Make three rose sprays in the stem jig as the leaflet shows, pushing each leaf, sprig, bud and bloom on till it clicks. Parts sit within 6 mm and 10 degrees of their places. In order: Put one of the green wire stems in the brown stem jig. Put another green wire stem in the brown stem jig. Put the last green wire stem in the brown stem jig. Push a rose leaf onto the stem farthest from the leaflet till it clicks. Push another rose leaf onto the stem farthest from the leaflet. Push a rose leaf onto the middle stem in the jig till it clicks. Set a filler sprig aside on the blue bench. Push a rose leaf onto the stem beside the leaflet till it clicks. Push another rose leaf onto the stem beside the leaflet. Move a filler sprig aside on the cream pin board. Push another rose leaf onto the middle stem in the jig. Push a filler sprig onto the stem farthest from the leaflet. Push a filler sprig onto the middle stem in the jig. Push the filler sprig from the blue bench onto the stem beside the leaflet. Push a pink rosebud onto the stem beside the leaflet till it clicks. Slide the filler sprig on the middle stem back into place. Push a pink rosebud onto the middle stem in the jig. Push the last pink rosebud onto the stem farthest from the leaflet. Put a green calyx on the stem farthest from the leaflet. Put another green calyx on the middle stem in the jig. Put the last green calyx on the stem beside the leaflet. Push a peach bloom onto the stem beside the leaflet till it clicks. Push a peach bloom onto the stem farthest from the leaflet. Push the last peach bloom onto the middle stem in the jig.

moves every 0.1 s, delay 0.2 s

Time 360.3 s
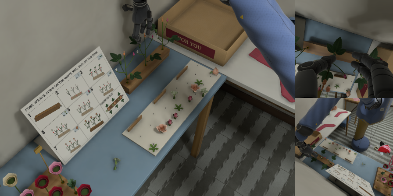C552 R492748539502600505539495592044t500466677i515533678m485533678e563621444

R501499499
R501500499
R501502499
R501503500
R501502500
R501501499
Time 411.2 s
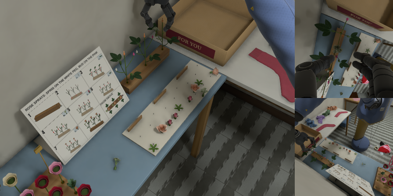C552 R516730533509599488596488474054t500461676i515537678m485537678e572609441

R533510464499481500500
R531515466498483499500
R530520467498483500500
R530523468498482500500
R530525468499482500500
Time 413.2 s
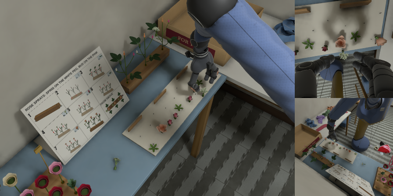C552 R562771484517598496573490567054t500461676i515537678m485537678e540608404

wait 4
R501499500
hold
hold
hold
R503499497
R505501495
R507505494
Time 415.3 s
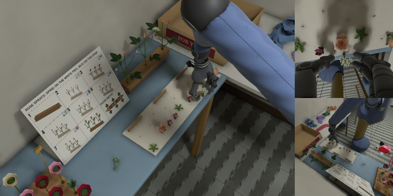C552 R564784481517598496573490567054t500461676i515537678m485537678e537616409

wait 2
Rt500508500i500492500m500492500
R501499499t500512500i500488500m500489500
Rt500512500i500488500m500489500
Rt500501500i500499500m500499500
Rt500503499i500497499m500497499
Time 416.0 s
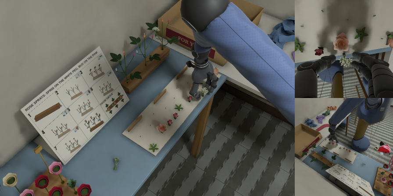C552 R564784481517598496573490567038t500470676i515529678m485530678e537615409

Rt500501500i500500501m500501500
Rt500505500i500496500m500497500
Rt500504500i500497500m500497500
Rt500501501m500498501
Rt500501500m500499500
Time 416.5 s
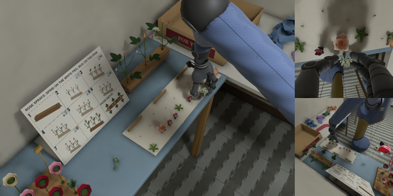C552 R564784481517598496573490567027t500476676i515524678m485525678e537615409

Rt500503499i500497499m500498499
Rt500499500i500499500m500498500
Rt500499500
Ri500501501
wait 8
R501499500
R501500500
R501501499e504503509
R501501499e508500511
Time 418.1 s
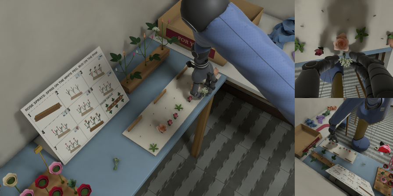C552 R564785481517598496573490567026t500475676i515524678m485523678e537616409

hold
R502499499
hold
hold
hold
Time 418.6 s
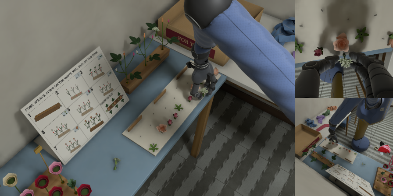C552 R564785481517598496573490567026t500475676i515524678m485523678e539614411

R501499500
hold
hold
R501499499
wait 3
R501499500
R501500500
hold
hold
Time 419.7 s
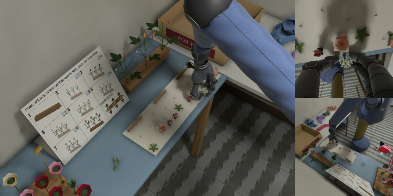C552 R564786481517598496573490567026t500475676i515524678m485523678e539615411

R501499499
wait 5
R501499499
hold
hold
R502499500
hold
hold
hold
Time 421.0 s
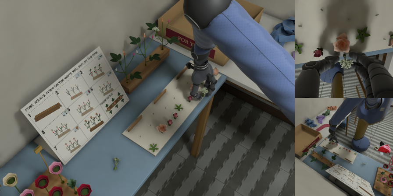C552 R564786481517598496573490567026t500475676i515524678m485523678e539615412

hold
R501499499
hold
hold
R501499500
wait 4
Rt500499501
hold
hold
R502499499t500505500i500495500m500495500
R502499498
Rt500506500i500494500m500495500
R502499499t500505500i500494500m500495500
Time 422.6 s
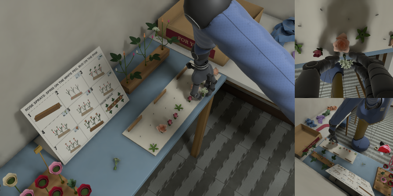C552 R564787481517598496573490567020t500478677i515521678m485520678e539615412

Rt500505500i500494500m500495500
Rt500506500i500494500m500495500
Rt500506500i500494500m500495500
Rt500506500i500494500m500495500
Rt500506500i500494500m500495500
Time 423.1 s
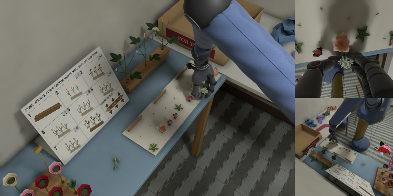C552 R565787481517598496573490567003t500487677i515512678m485513678e539615412

Rt500501500i500499500m500495500
Rt500503498i500497498m500499499
Rt500504498i500496498
hold
hold
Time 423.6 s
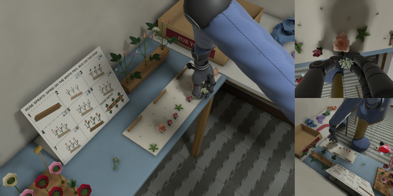C552 R565787481517598496573490567000t500489677i515510678m485510678e539615412

R501497499
R501494499
R501488499
R501483499
R501483499
R502486500
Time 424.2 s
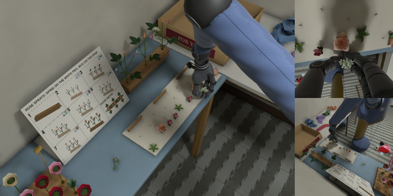C552 R565784481517598496573490567000t500489677i515510679m485510677e540612410

R502491500
R501496500
hold
hold
hold
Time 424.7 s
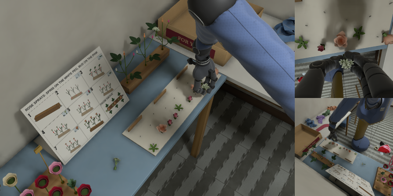C552 R565779481517598496573490567000t500489677i515510679m485510677e541610408

R498493501500506500500
R494488503500513500500e509496509
R489481506500522500500e516490512
R485476509500530500500e525485517
R483473510500534500500e532482521
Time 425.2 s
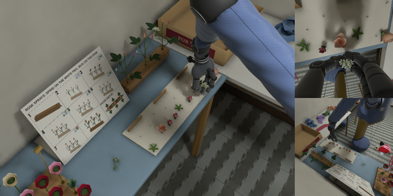C552 R562775482517598493584490553000t500489677i515510679m485510677e545607410

R482475510500535500500e534483522
R481477510500535499500e534486524
R481478511500536499500e535488525
R479478511500536500500e536490525
R478478512500536500500
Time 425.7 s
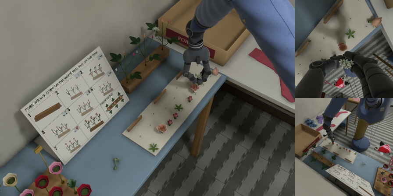C552 R551763488510598484599488493000t500489677i515510679m485510677e563596419

R478480511500535500500
R478483511500535500500
R477485511500535500500
R475485513500534500500
R474486514500534500500e524507523
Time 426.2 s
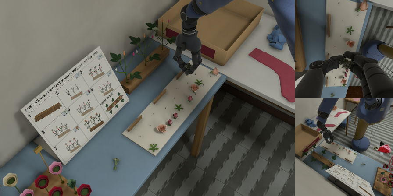C552 R540754493500598481578488439000t500489677i515510679m485510677e582591431

R474488513500534500500e520509522
R474491513500534500500e519511522
R474491513500535500500e517512521
R473492513500535501500e514513520
R474493513500534501500
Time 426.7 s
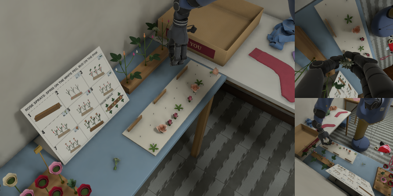C552 R525749500490598483527486405000t500489677i515510679m485510677e594593440

R474494513500534501500
R473494513500535501500
R473494513500535501500
R472494512500535500500e495516512
R472493512501535500500e491516510
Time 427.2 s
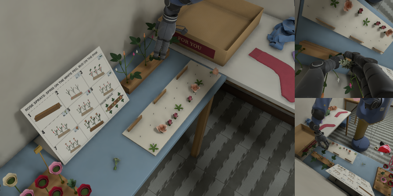C552 R508746509480598492459485410000t500489677i515510679m485510677e600598448

R473493512501535501500e489517510
R473492513501534501500
R474491513501534501500
R473490512501534501500
R474489512501533501500i500495498
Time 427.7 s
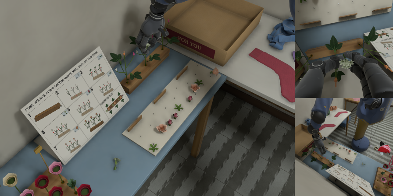C552 R493743516479598506414484452000t500489677i515510679m485510677e596604451

R480490509501526501500e478516503
R487492506501518501500e481512501
R494494502500509501500
hold
hold
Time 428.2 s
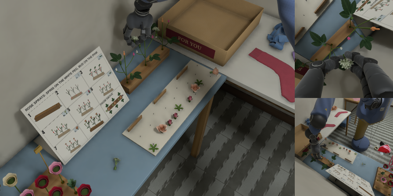C552 R483739520482597514402483490000t500489677i515510678m485510677e589608451

R502499499
hold
hold
hold
R504500497
R507501494
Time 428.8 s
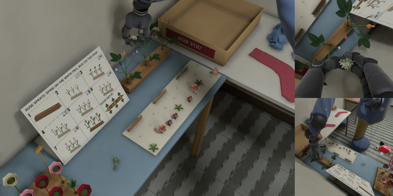C552 R483739520482597514402483490000t500489677i515510678m485510677e589608452

R509503492500500499500
R509503492
R506504494
R503503498
R501504500
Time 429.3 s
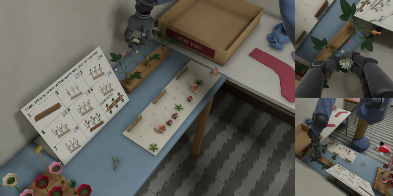C552 R487742517483598514402484490000t500489677i515510678m485510677e591607452

R501504499
R501504499
R502503498
R503503496501500500500
R503501494502500500500
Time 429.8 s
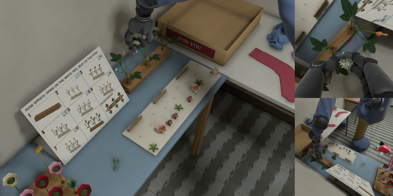C552 R487745517483598514402484490000t500489677i515510678m485510677e591609453

R504500493503500501500
R504499493503500501500
R505499495
R504498496
hold
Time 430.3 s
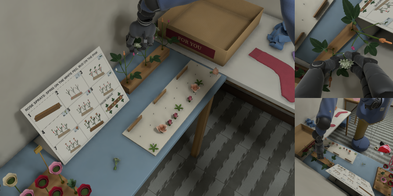C552 R488746515482597517402484490000t500489677i515510678m485510677e592607452

hold
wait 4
R501500499t500505498i500495498
R501501499t500506497i500494497m500498500
R502501500499500502500
R502501500497500503500
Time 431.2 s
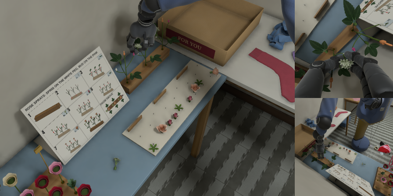C552 R488746514482597517402484489000t500489677i515510678m485510677e592607452

R502501501495500499500
R500500501495500494500
R498500499501500493500e469506489
R498500497508499494500
R502499496510500500500
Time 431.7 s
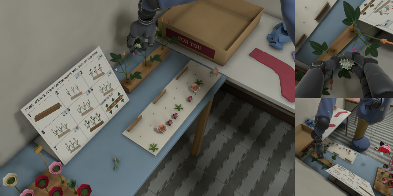C552 R488747514485598512401486490000t500491676i515510678m485509678e588609451

R504499497509500506500
R507499500503500510500
R505500501497500510500
R503501502492500506500t500503499i500495499m500497499
R500500502490499500500
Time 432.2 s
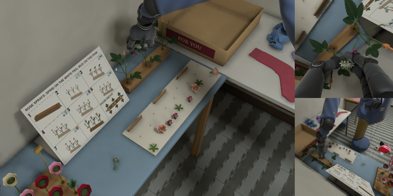C552 R489747514480595522402482489000t500491675i515510677m485511678e595606453

R498500500496499496500i500494499m500495498
R499500498503500495500
R500499497505500497500
R502499498502500499500
hold
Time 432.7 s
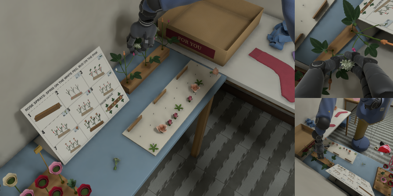C552 R488747514482597517402484489000t500491676i515509678m485510678e592608452

R502500500
hold
hold
R501499499
R501498500
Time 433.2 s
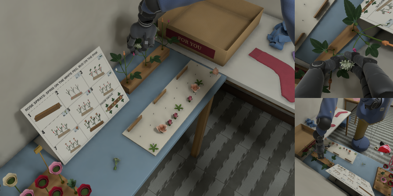C552 R488747514482597517402484489000t500491676i515509678m485509678e592608452

R501497500
R502495499
R502495499
R501495499
hold
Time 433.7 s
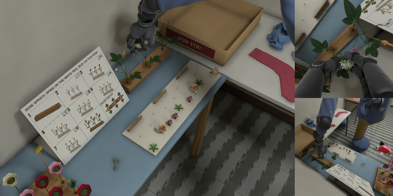C552 R488747514482597517402484489000t500490676i515508678m485509677e592607452

hold
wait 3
R501499499
R501500499
R502501499e493506502
R502502499
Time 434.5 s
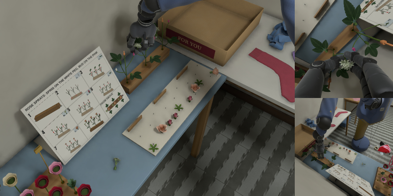C552 R488746514482597517402484489000t500490676i515508678m485509677e592607452

hold
hold
R501500500
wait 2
Rt500503499i500497498m500499499
Rt500501500i500499500m500499500
Rt500499500i500501500m500501500
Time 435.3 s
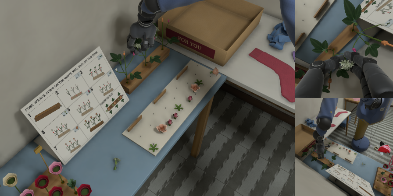C552 R488747514482597517402484489000t500490676i515509678m485509677e591607451

Rt500497500i500502500m500502500
R502500499t500496500i500503500m500503500
Rt500495500i500505500m500504500
Rt500495500i500506500m500505500
Rm500503500
Ri500502500
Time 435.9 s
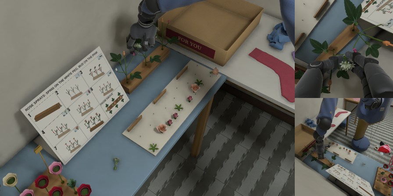C552 R488748514482597517402484489009t500484676i515515678m485515678e592607452

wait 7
R501498502t500504500i500495500m500496500
R500498505
R501499504i500495500
Rt500504501i500495500m500496501
Rt500504501i500495500m500496501
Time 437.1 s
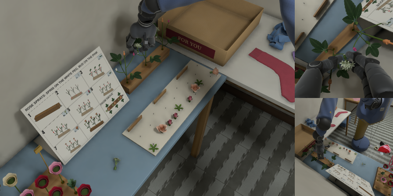C552 R488747516482597517402484489004t500486676i515512678m485512678e591608452

Rt500499500i500500499m500496500
Rt500502499i500497499m500499499
Rt500504498i500496498m500499499
Rm500500499
Ri500495498m500499499
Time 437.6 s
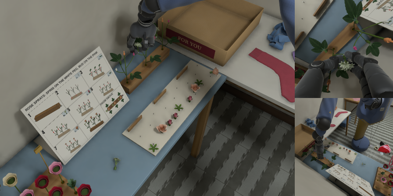C552 R488748516482597517402484489000t500488677i515511678m485508678e591608452

hold
hold
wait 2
R501497499
R501495499
R501494500
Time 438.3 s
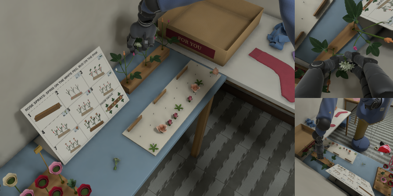C552 R488748516482597517402484489000t500488676i515510678m485508677e591608452

R501495500
hold
hold
hold
hold
hold
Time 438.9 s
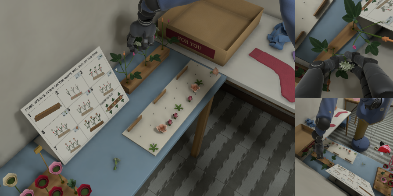C552 R488747516482597517402484489000t500488676i515510678m485508677e591607452

hold
hold
R501497498
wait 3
R502499500
R502501500
R501501499
R501501499
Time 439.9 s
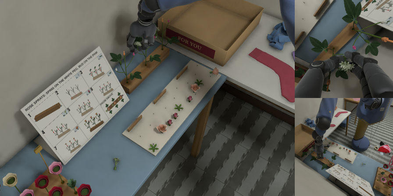C552 R488747516482597517402484489000t500489676i515510678m485508677e591607452

hold
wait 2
Rt500502499i500498499
Rt500501500i500499500
Rt500498500i500502500m500502500
Rt500497500i500503500m500503500
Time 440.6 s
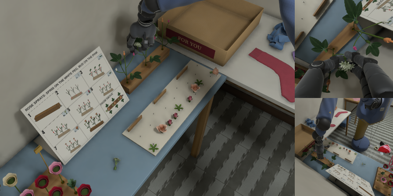C552 R488748516482597517402484489000t500488676i515510678m485508677e591608452

Rt500496500i500504500m500505500
Rt500492500i500508500m500509501
Rt500485500i500515500m500517501
Rt500482500i500518500m500519501
hold
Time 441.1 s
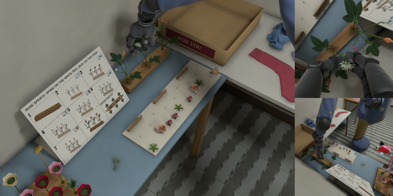C552 R488748516482597517402484489016t500479677i515519678m485517678e591608452

Rt500493500m500509500
hold
hold
hold
hold
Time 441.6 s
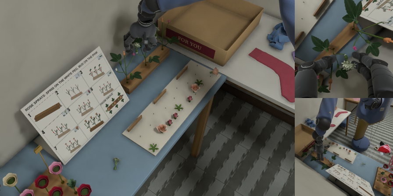C552 R488748516482597517402484489044t500466677i515533678m485533678e591608452

R501497499
R501495499
R501490499
R502483499
R502476499
R502469499e498491493
R502468492500501500500
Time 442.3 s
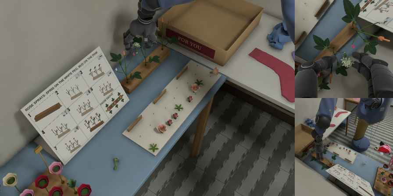C552 R488742516482597517402484489044t500466677i515533678m485533678e593605451

R504472480500501499500
R506481466500502499500
R507488455501502498500e502485486
R507494449500502498500e499486485
R505497446500503498500
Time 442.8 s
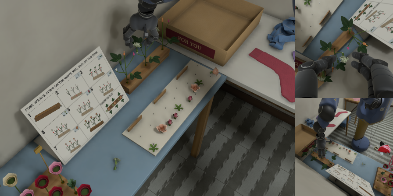C552 R490730503484597519402485491044t500466677i515533678m485533678e597595443

R505501445500503498500e501498498
R504505444500503497500e501505506
R503509445e499513513
R501512446499502498500e494517515
R499514447500503498500e486515508
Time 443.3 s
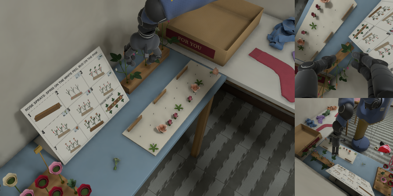C552 R493733472488597520401489496044t500466677i515533678m485533678e600592441

R497515449500503497500e477510500
R495518451500502497500e471509496
R494520452500503498500e469511495
R493523452500503498500e466514495
R491525453499502498500e463516493
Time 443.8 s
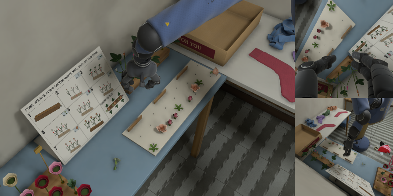C552 R491743446493597522400492502044t500466677i515533678m485533678e589596441

R490526456499502498500e461516492
R488526458500502499500e461518490
R486526459500503499500e459519488
R485527459499503499500e457520485
R483528459499502498500
